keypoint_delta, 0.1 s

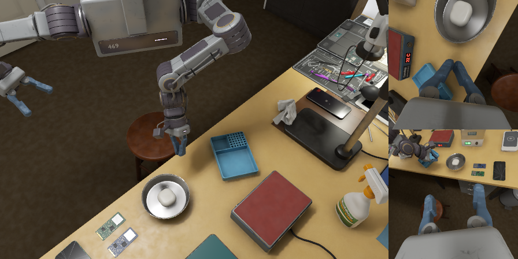R -415 591 535, 76 58 -31, -37 -1 -93, 72. L -46 799 508, 12 85 -52, -66 45 59, 0. Base. Camera 1662, 0 80 60, 100 0 0

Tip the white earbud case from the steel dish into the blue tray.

R500500500 L491502500477513514512484475
